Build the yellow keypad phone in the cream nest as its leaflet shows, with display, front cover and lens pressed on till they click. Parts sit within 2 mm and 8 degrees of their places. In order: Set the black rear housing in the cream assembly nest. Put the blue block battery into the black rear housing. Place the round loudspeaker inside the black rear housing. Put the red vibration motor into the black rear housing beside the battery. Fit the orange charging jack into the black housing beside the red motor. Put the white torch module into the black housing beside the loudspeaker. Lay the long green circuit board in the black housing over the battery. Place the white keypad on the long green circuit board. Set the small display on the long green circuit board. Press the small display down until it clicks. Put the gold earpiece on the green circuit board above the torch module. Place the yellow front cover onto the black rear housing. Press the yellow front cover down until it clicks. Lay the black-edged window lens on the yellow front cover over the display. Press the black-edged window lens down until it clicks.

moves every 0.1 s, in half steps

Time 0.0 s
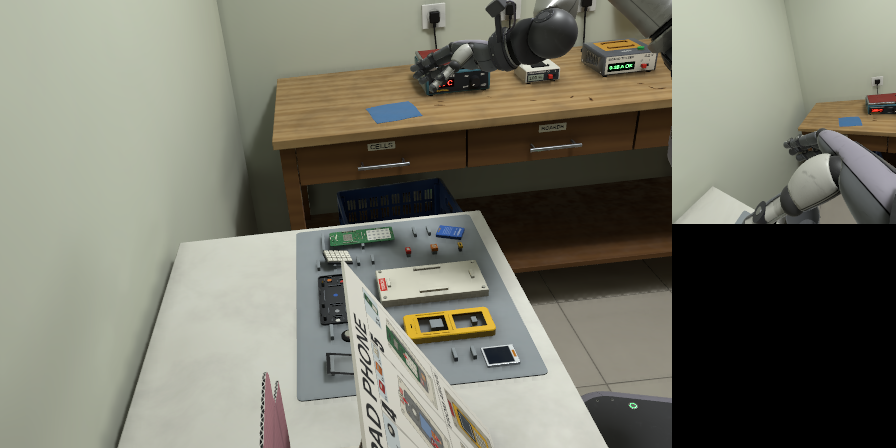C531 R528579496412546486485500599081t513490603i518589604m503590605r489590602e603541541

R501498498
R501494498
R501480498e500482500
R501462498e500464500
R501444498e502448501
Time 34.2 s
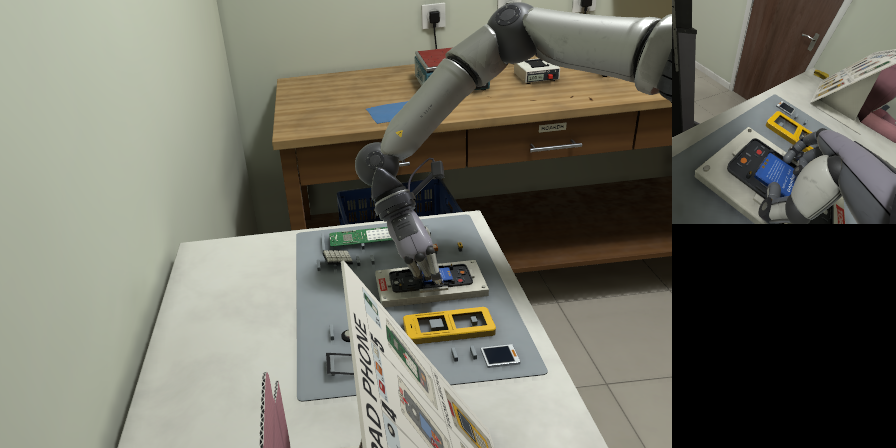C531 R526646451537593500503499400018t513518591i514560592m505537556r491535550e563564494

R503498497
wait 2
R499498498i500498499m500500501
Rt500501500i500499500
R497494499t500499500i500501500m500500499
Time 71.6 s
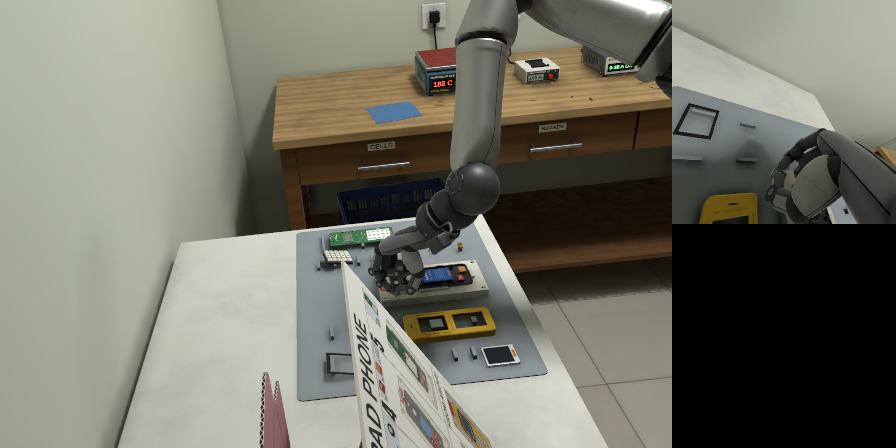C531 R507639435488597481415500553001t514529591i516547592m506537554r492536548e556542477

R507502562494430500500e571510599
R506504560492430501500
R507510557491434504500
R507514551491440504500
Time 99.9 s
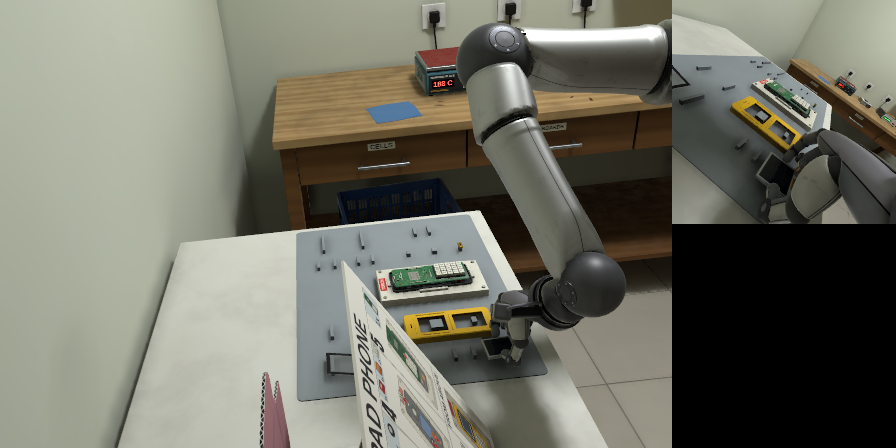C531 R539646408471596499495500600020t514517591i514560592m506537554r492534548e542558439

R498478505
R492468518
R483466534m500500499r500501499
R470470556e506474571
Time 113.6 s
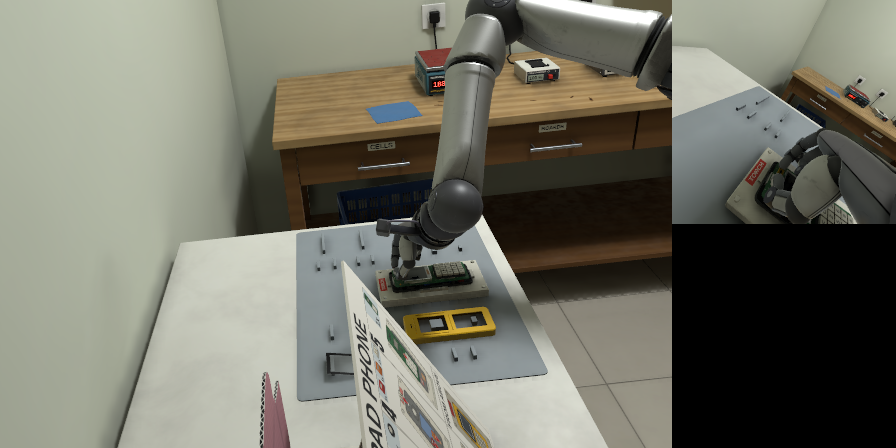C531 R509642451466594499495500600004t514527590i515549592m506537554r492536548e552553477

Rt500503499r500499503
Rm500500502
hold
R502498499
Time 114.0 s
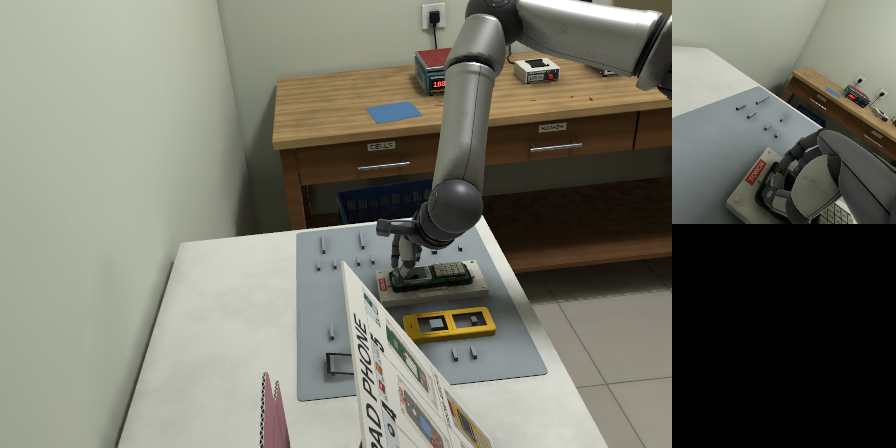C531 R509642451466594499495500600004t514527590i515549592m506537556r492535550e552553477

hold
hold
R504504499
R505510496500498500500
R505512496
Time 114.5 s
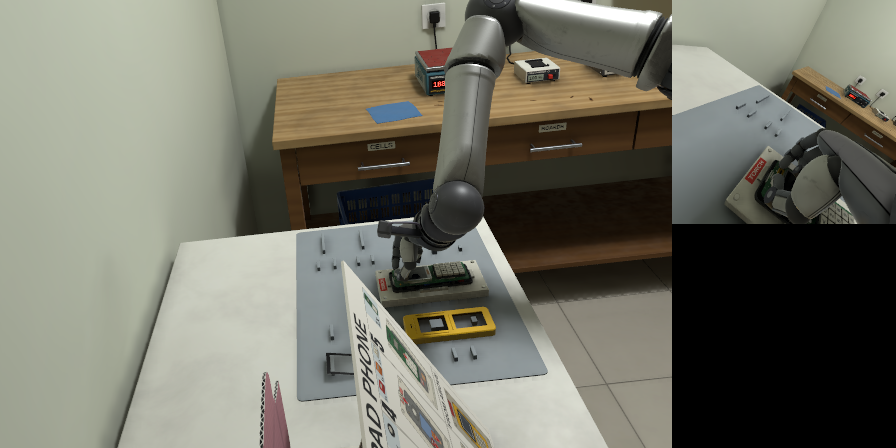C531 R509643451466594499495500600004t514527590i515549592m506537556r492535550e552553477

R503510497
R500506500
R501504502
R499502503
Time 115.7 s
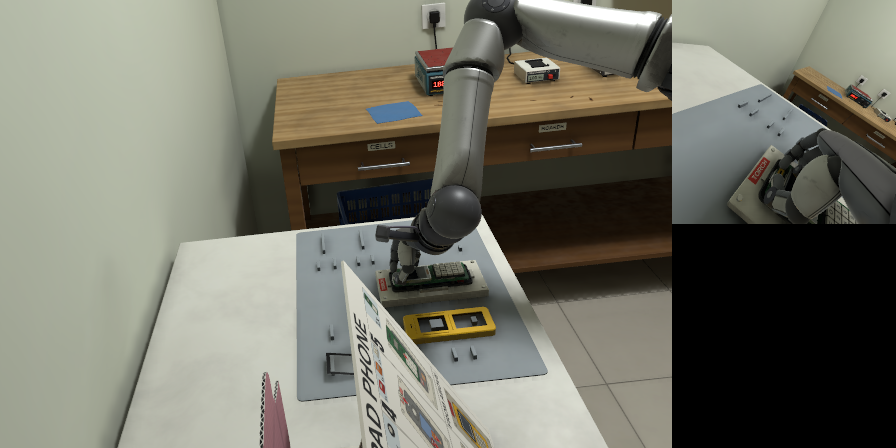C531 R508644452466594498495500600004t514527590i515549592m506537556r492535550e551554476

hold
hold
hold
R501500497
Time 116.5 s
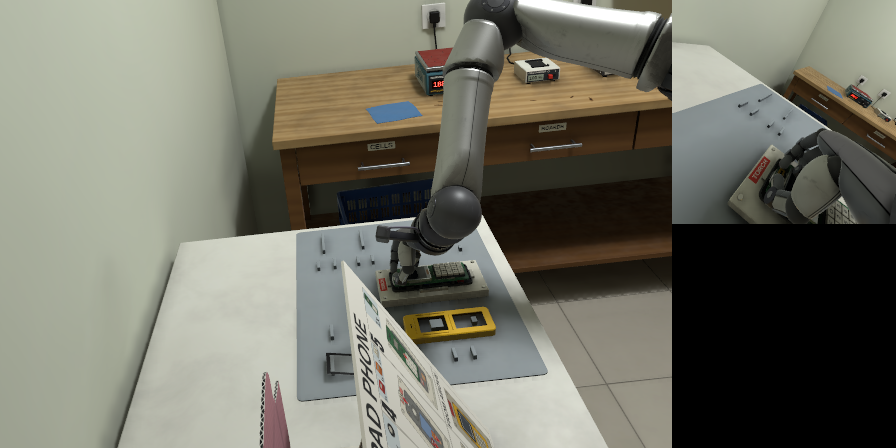C531 R509644451466594498495500600004t514527590i515549592m506537556r492535550e551554476

R505492496t500498500i500502500
R506484498t500498500
R513468499t500499500i500503500
R520456501t500501500m500500503r500499503
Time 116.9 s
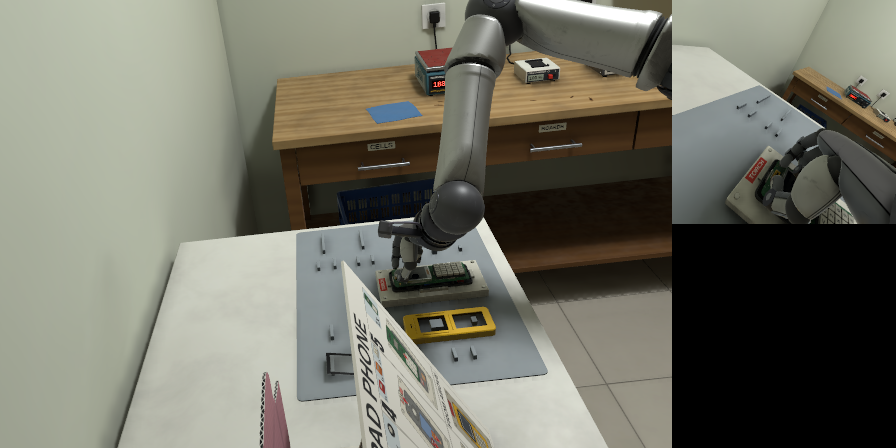C531 R509643451466594498495500600007t514525590i515551592m506537556r492535550e552553477

R517462500m500500504r500499504
R513476499m500500505
Rr500500503
hold
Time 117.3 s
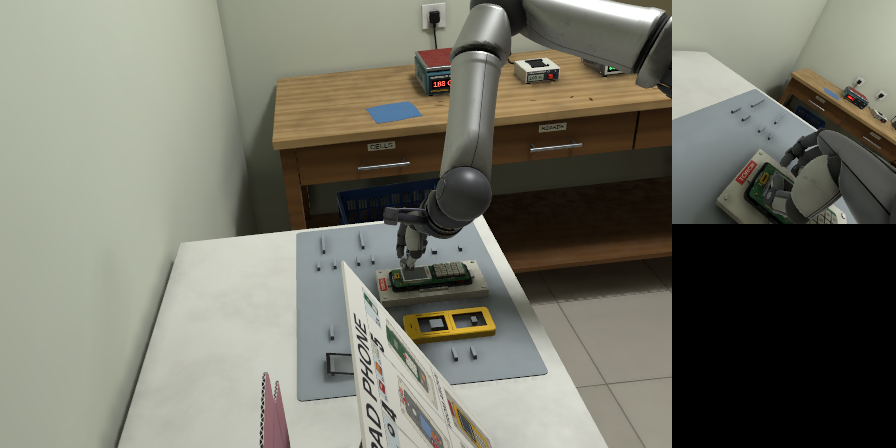C531 R512638451466594498495500600006t514526590i515552592m506537561r492534554e554550479

hold
R507500491t500496500i499505500
R512500482t499487500i498513499e497504497
R524500469t499480504i498520504
R535500457t499483507i499517506
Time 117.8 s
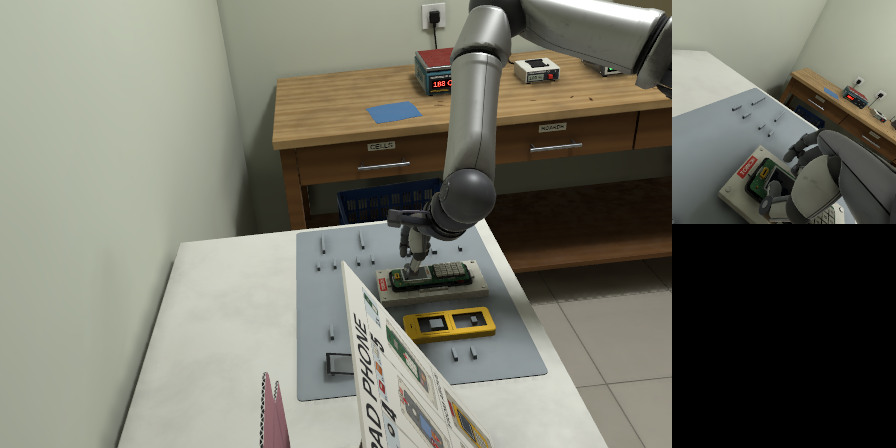C531 R513638450466594498495500600017t514519591i514560592m506537562r492534555e553551478

R548498441501502502500t499488506i499512506
R559500426
R566502415
R565506413499502503500
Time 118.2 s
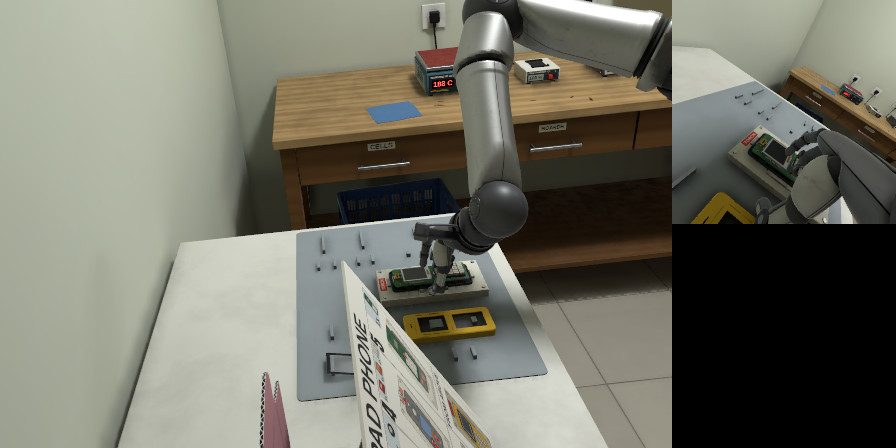C531 R521638438465594499495500600040t513504597i512576598m506537562r492534555e549551471

R556510423
R544516436
R526520456
R511522472
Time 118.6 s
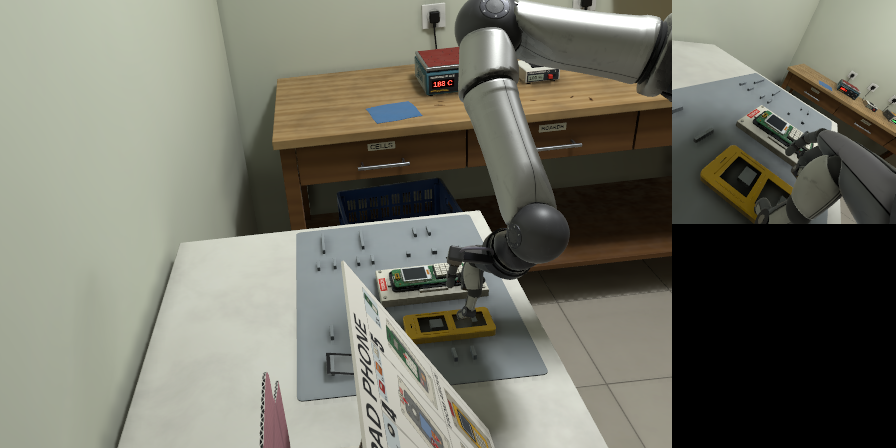C531 R528640427464593499496500600041t513504598i512576598m506537562r492534555e545554460

R501516487
R500508494
hold
hold
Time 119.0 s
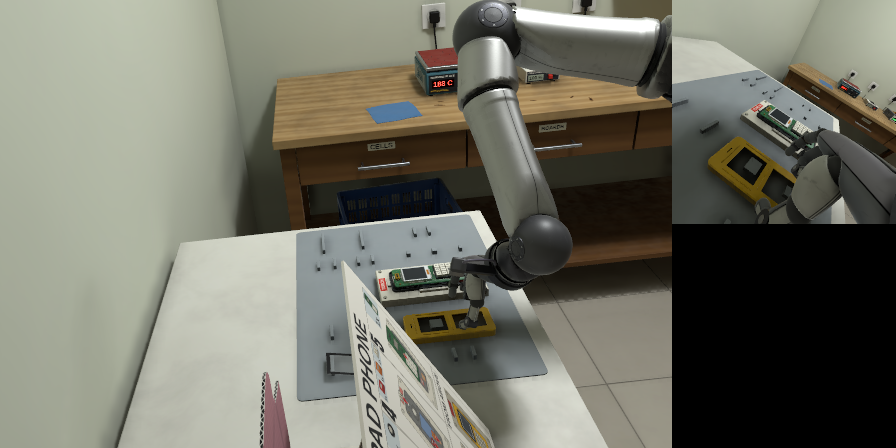C531 R528643426464593499496500600041t513504598i512576598m506537562r492534555e544555458

R490516497
R480532497
R480538497
R484532498
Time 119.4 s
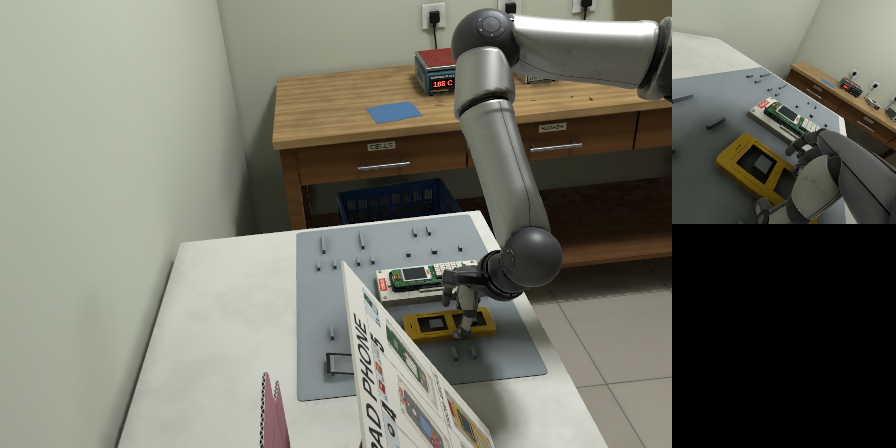C531 R526647425465594499496500600041t513504598i512576598m506537562r492534555e543557457

R493520498
hold
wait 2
Rt500502497i500496495
Rt500505494i500495494
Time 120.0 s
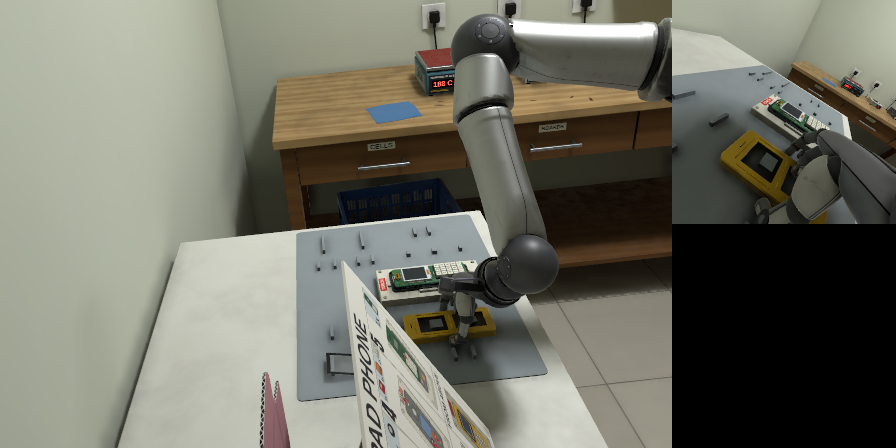C531 R525649425464593498496500600040t513504597i512575598m506537562r492534555e543559456

Ri500495494
Rt500504496i500495497
Rt500500502i500498501
Rt500503503i501495501m500500499r500500498
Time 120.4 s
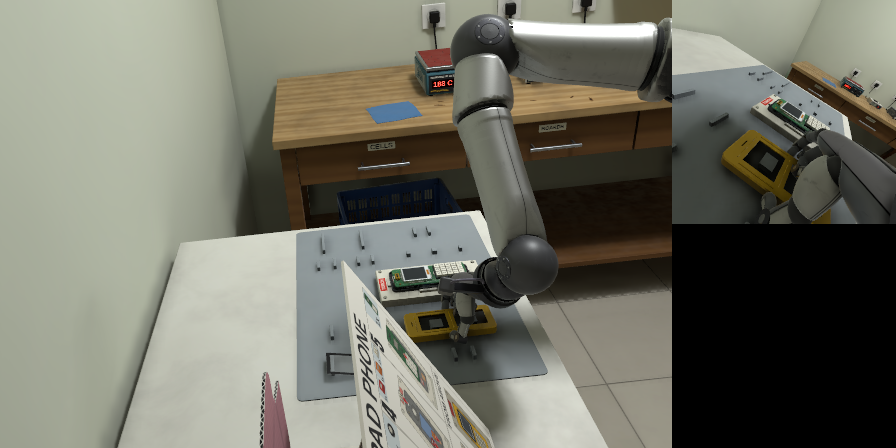C531 R525649425464593498496500600034t513508592i512571592m506537562r492534555e543559456

Rt500505503i501493501m500500497
Rr500500497
Rt500507500i500495499m500500497
R501494497t500507499m500500497r500500498e500502506
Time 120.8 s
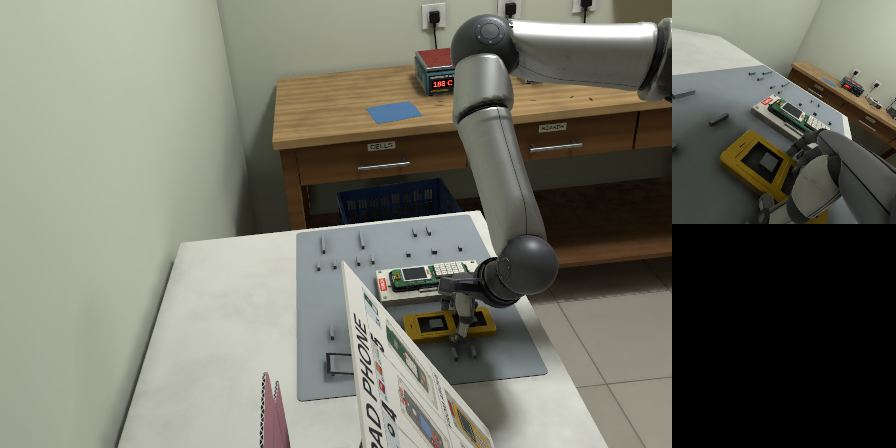C531 R525649425464593498496500600034t513507595i513569594m506537559r492534553e543559456

R501488497r500500498
R502480499i501495499m500500497r500500498
R502474499
R502478499t501505499i501494499m500500498r500500498
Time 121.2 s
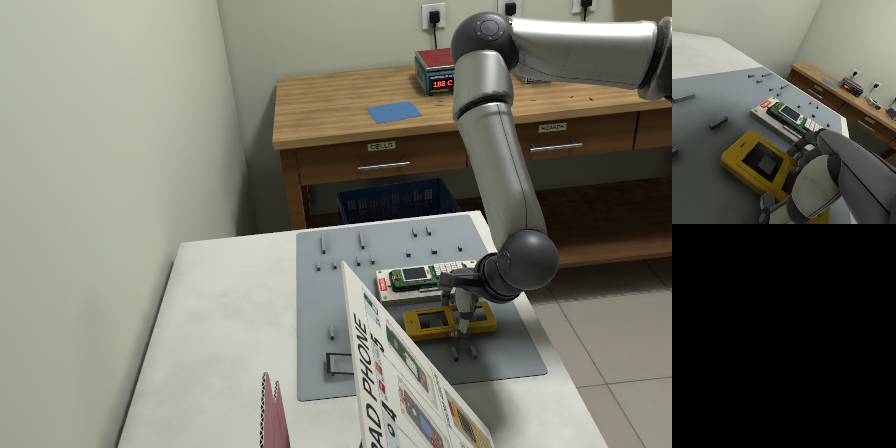C531 R525647425464593498496500600033t512508595i513570594m506537555r492534550e543558457

Rm500500498r500500498
hold
hold
Rt500506500m500501499r500501499
hold
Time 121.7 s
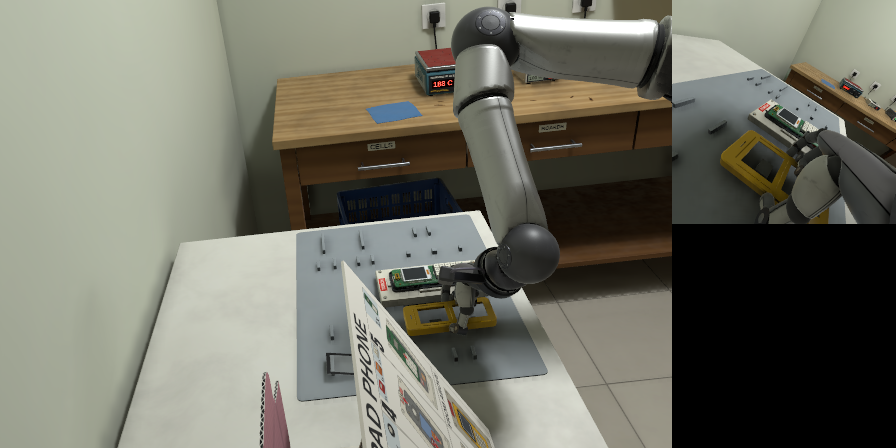C531 R525645425464593498496500600034t513508594i513570593m506538553r492534548e544557458

R500492500
R501484502
R501472513r499501499
R497466527
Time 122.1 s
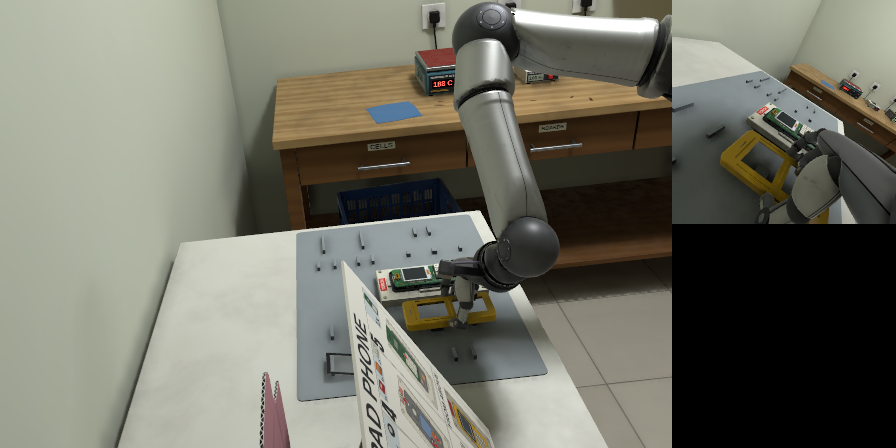C531 R525643427464593498496500600034t513508594i513570593m506538553r491535547e544556459

R495466549
R491472570501500502500
R490478585
R489486592
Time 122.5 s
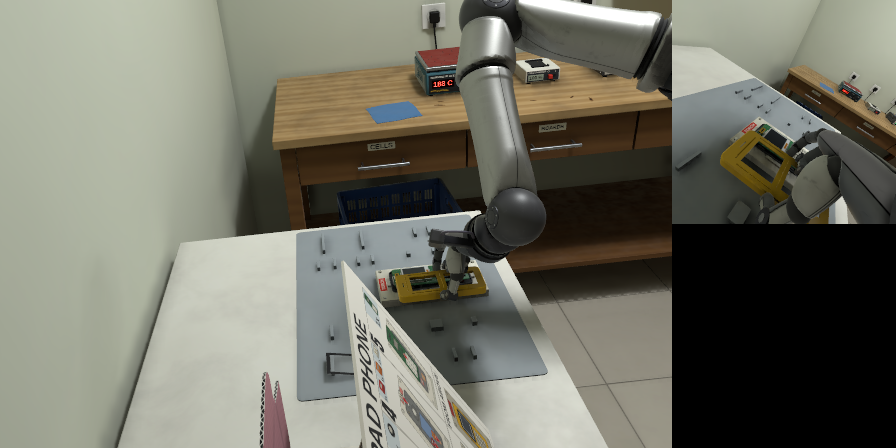C531 R523638438464593498496500600034t513508594i513570593m506538553r491536547e548552469

R490494585503498501500
R493502571
R495506553
R498510535e517510532
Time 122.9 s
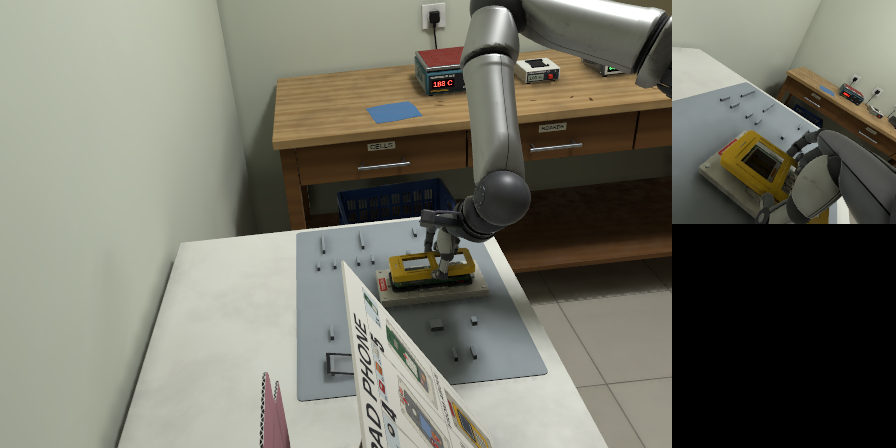C531 R522639450464593499495499600034t513508594i513570593m506538553r491536547e554551479

R499510520
hold
hold
hold
R502500499
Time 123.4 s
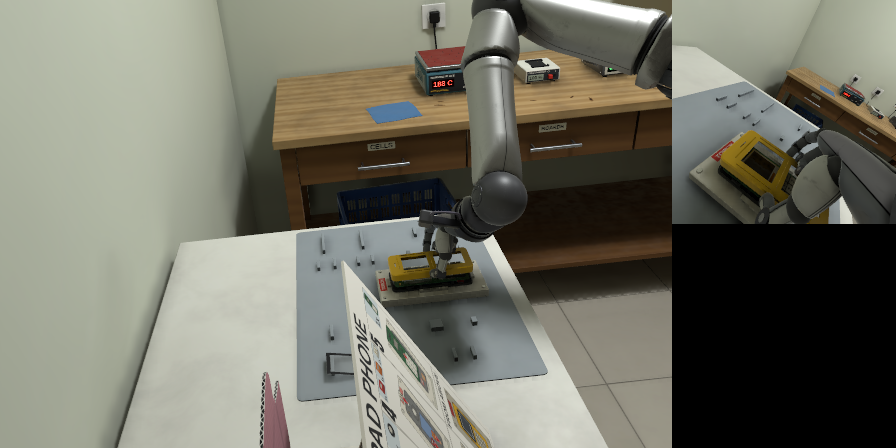C531 R522640452464593499495499600034t513508594i513570593m506538553r491536547e555552481

hold
hold
R501504497499500503500
R501510497
R501514497
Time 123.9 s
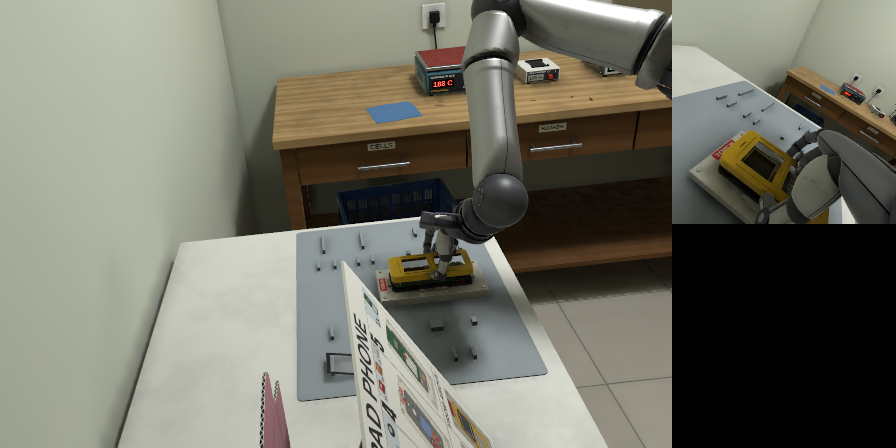C531 R522641451463593499495500600034t513508594i513570593m506538553r491536547e555552481

R500516500
R502516499
R502518499
hold
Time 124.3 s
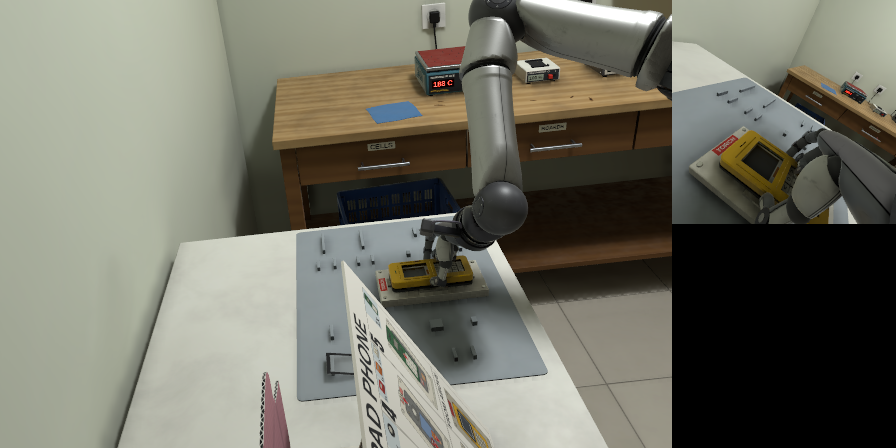C531 R522644452463593499495499600034t513508594i513570593m506538553r491536547e554554480

R501506497498500501500
hold
R502500499
hold
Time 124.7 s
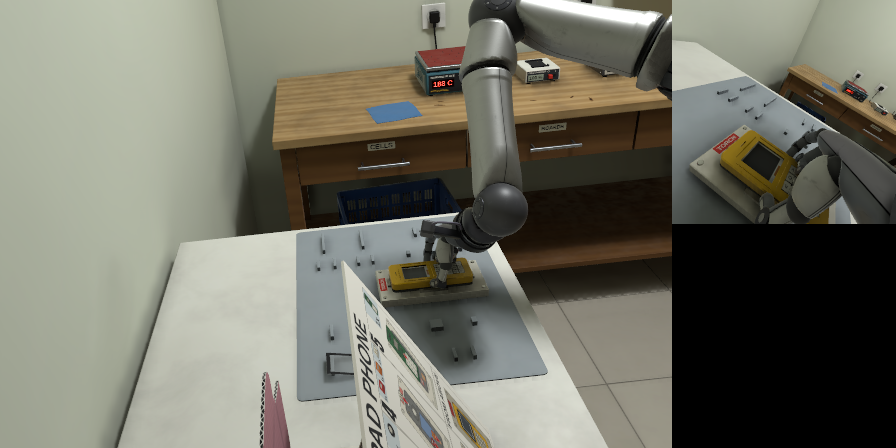C531 R522644452462593498495500600034t513508594i513570593m506538553r491536547e554554480

hold
Rt500503500i500497500
Rt499500500i500500501
Rt500499502i500502502
Rt499497504i500503504
Rt499498504
Rt500499502
Rt501499500i500502502m500499504r500499504
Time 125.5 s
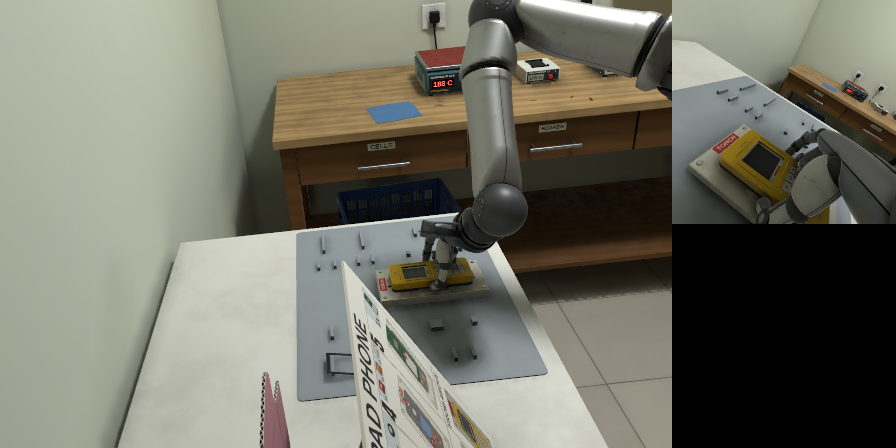C531 R522645452462593498495500600039t512505598i512573598m506538553r491536547e554554480

Ri500502501m500500505
Rr500499504
R501496497t500499500m499500505r501499505
R501492497
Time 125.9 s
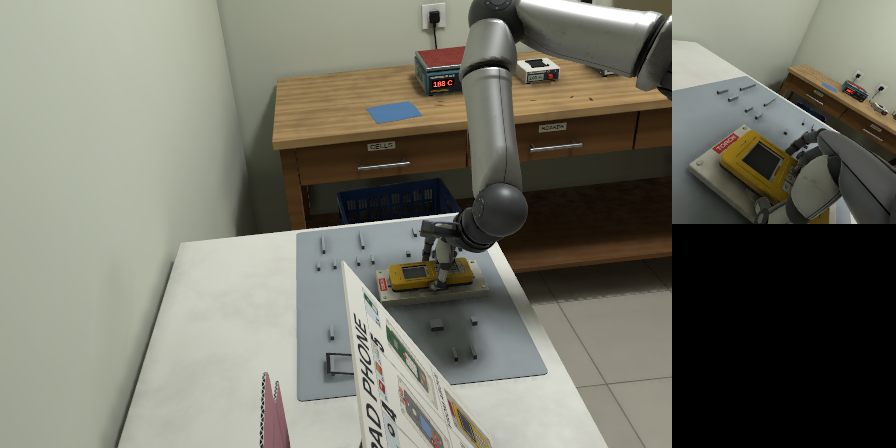C531 R522644452462593498495500600040t513504598i512575599m505537559r492534553e554554480

R501488497m500499504
R506478500r500500502
R515464501
R520460501
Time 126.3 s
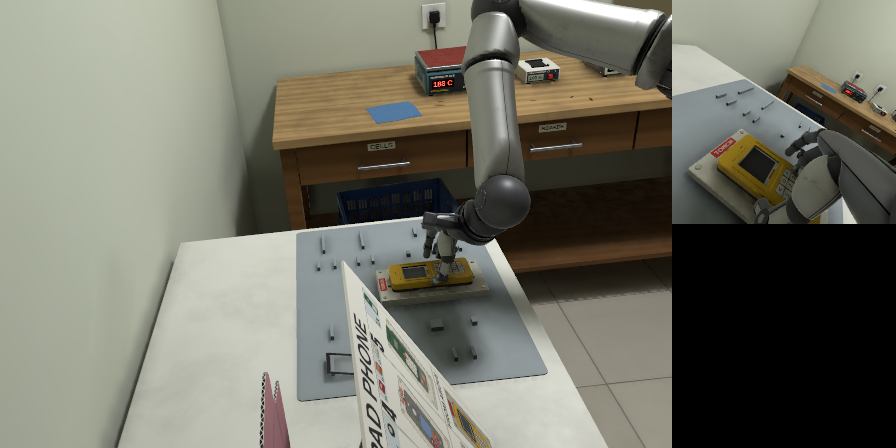C531 R523641452462593498495501600040t513503598i512575599m506537562r492534555e555553482

R517470500
hold
hold
hold
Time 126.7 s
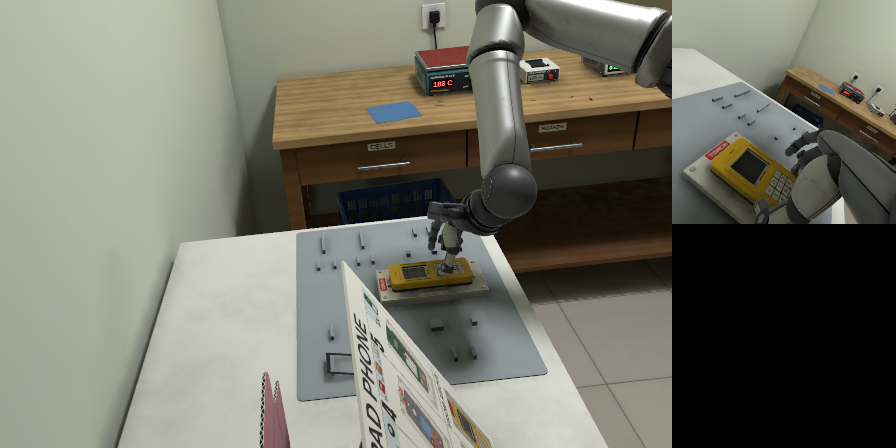C531 R525638452462593498495500600040t513503598i512575599m506537562r492534556e557551483

hold
R499502498501500497500t500507494i501492493
R497506497502500493500t500511493i501489493
R495508498503500490500t500511493i501490494
R493510498502500489500t501508497i501493498
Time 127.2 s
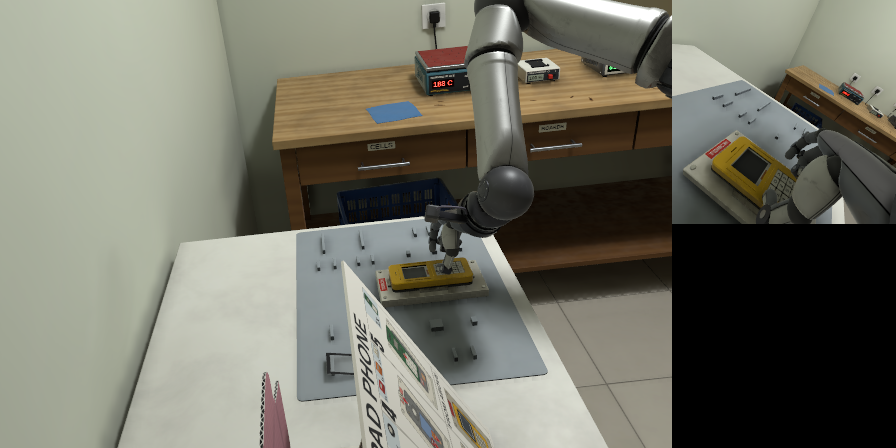C531 R524639452465594498495500600026t513513592i513565592m506537562r492534556e556551483

R493510498500502489500
R493510498500502489500i500497500
R495508498500502489500t500501500
R495508498500500489500t500501500
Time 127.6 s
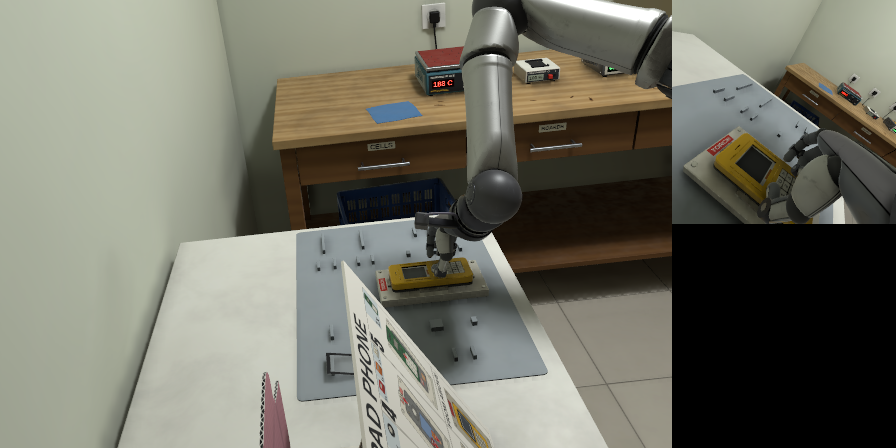C531 R523641452471596499496500600019t514517591i514561591m506537562r492534556e555552481

R497512497502500493500t499499500i500498500
R499514498t500501500i500501500
R499518498i500501500
R499518498t500501500i500501500
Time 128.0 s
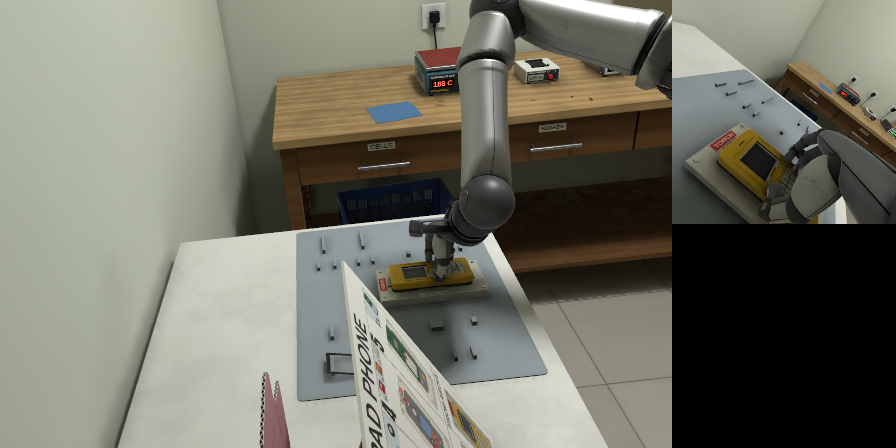C531 R523643452474597499496500600019t514518591i514560591m506537562r492534556e554552480

R502520499
R500526500
hold
Ri499500501
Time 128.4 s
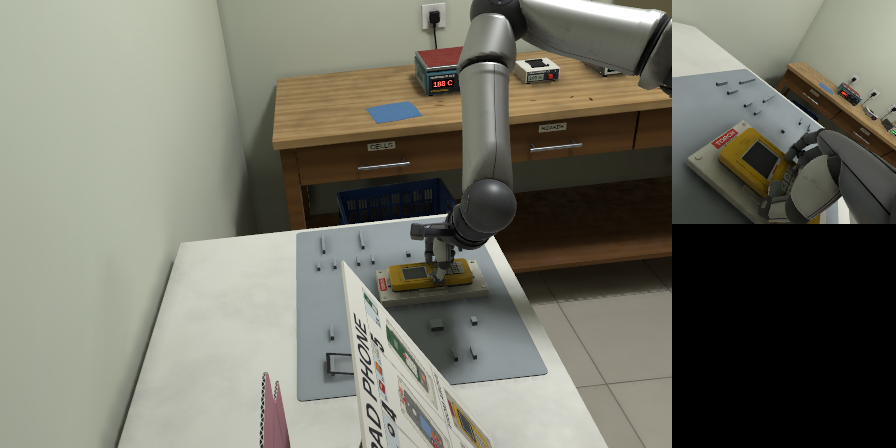C531 R523644451473596500496499600018t514519589i514561590m506537562r492534556e553553479

R501522502t500502501i500498501m500500499r500500499
Rt500504501i500495501m500500497r500500497
Rt500505501i500495501
Rm500500497
R499516503t499503501i500497501m500500499
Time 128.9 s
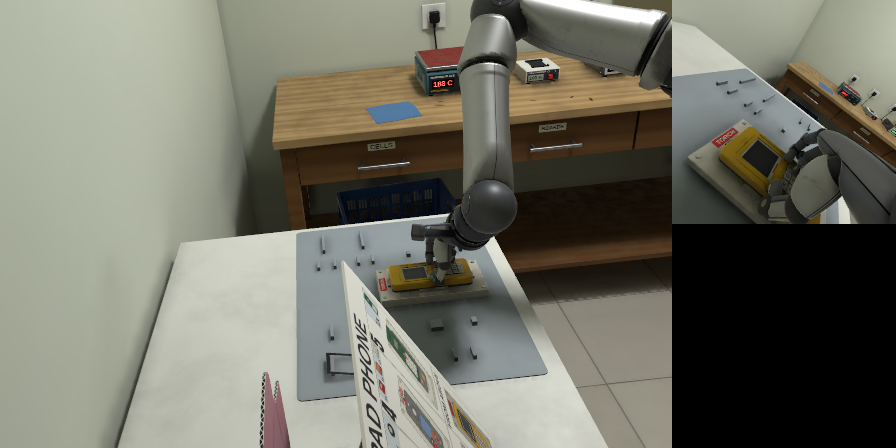C531 R523644451473596499496499600017t515520588i514560589m506537559r492534553e553553479

R499508503t498498502i499501502m500500501r500500501
R497496499t498493502i499506502m500500503r500500502
R493480492500500500500t498492502i499508502m500500503r500500503
R482470475500500504500t497491502i498509502r500500502
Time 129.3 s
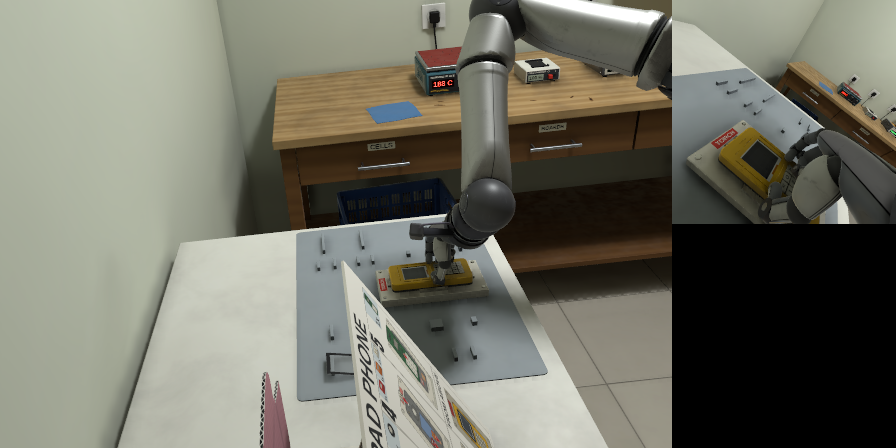C531 R523643451474597499496500600022t513516590i514564590m506537561r492534555e554553479

R471464453500500511500t500494501i499506501
R459470432500500517500t500498500i499501500
R445482414498500522500t501500500
R436492400497498525500i500499500
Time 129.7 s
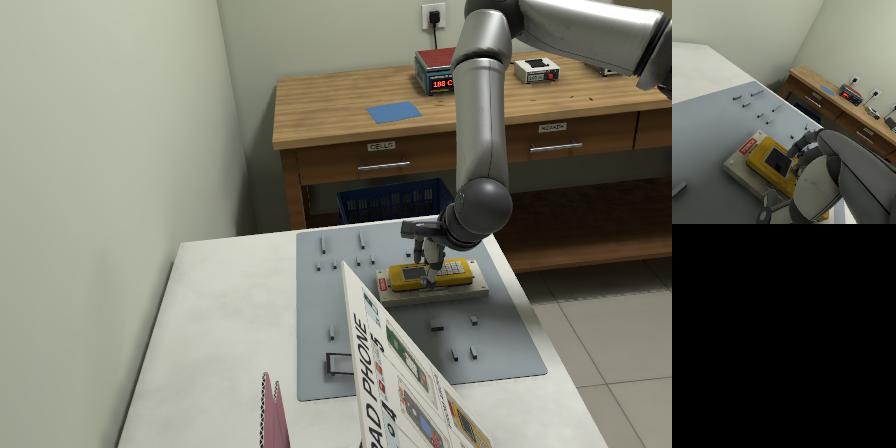C531 R517639444468595499496499600030t513511591i513569591m506537562r492534556e550551472

R430498392497498527500e461522406
R431500389498498529500
R432500391498498529500
R435502399497498527500
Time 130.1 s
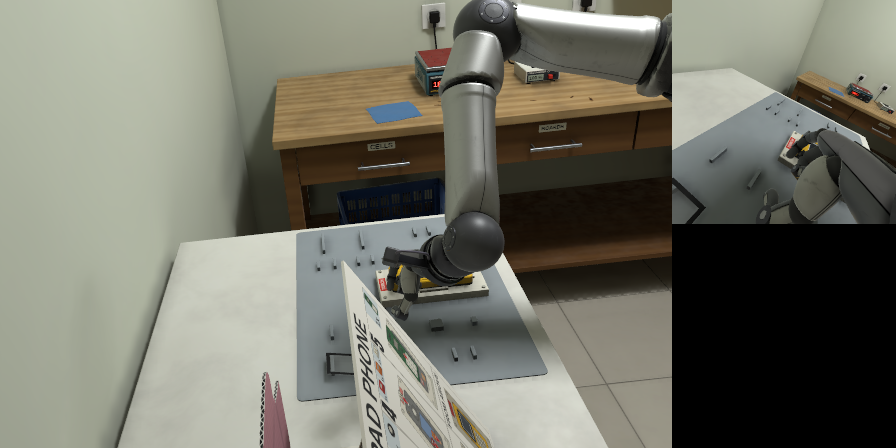C531 R504638425453588498495499600029t513511590i513568591m506537562r492534556e544554456

R439506408499498524500
R447510424499498520500
R459516443499498515500
R468518461498498511500
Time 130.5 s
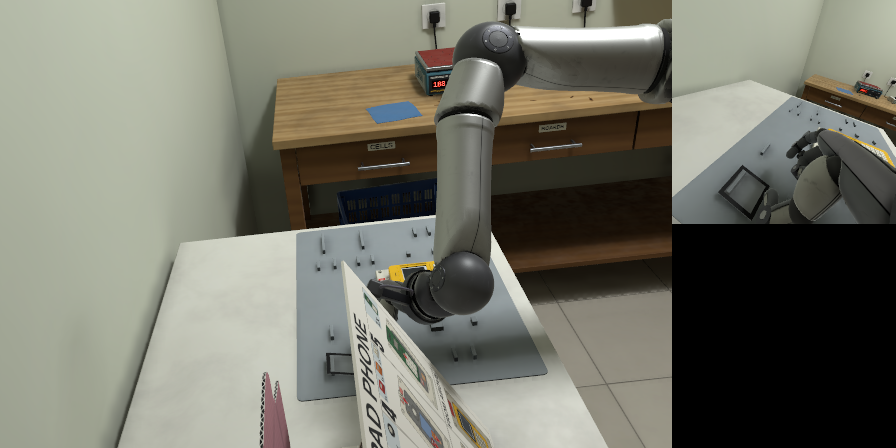C531 R493640412443582498495499600029t513511590i513568591m506537562r492534556e542560443

R478518476
R485516489
R493510494499500503500
hold
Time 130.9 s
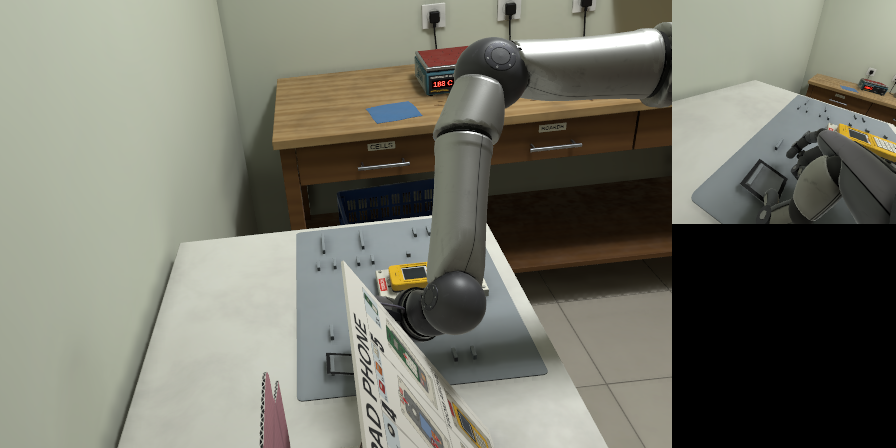C531 R490643410441580497494500600029t513511590i513568591m506537562r492534556e541563440

hold
R502498499
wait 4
R503496501
hold
